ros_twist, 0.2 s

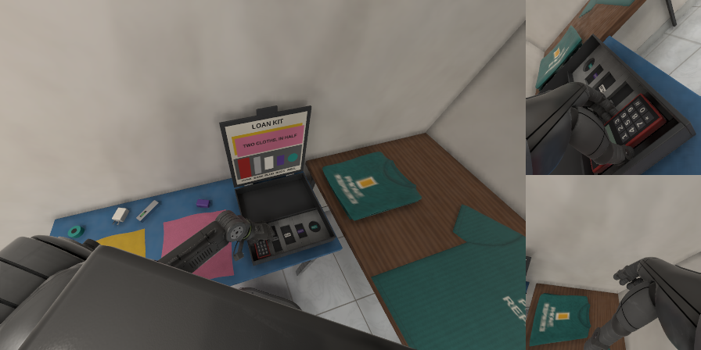R 529 -219 732, 0 0 -100, 100 0 0, 81, tips 13 -10 103, 18 89 104, 3 90 105, -11 90 102, -24 88 86. L 327 85 27, -3 4 -100, -51 86 5, 43, tips 12 -8 105, 17 -64 105, 3 -64 105, -11 -64 102, -23 -60 92. Base. Head 16 54. Camera 122 20 745, 56 16 -81, 28 -96 0

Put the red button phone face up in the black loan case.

right_twist: {linear: {x: 0.000, y: 0.000, z: 0.000}, angular: {x: 0.00, y: 0.00, z: 0.00}}
right_gripper: {position: 0.081}
right_thumb: {thumb_x: 0.000, thumb_y: 0.000, thumb_z: 0.000}
right_index: {index_x: 0.000, index_y: 0.000, index_z: 0.000}
right_middle: {middle_x: 0.000, middle_y: 0.000, middle_z: 0.000}
right_ring: {ring_x: 0.000, ring_y: 0.000, ring_z: 0.000}
right_little: {little_x: 0.000, little_y: 0.000, little_z: 0.000}
left_twist: {linear: {x: -0.001, y: -0.001, z: 0.002}, angular: {x: 0.01, y: 0.01, z: 0.00}}
left_gripper: {position: 0.045}
left_thumb: {thumb_x: 0.000, thumb_y: 0.016, thumb_z: 0.000}
left_index: {index_x: 0.001, index_y: -0.007, index_z: 0.000}
left_middle: {middle_x: 0.000, middle_y: -0.013, middle_z: 0.000}
left_ring: {ring_x: 0.000, ring_y: -0.012, ring_z: 0.001}
left_little: {little_x: 0.000, little_y: -0.013, little_z: 0.000}
cmd_vel: {linear: {x: 0.000, y: 0.000}, angular: {z: 0.00}}
head: {pan: 0.00, tilt: 0.00}
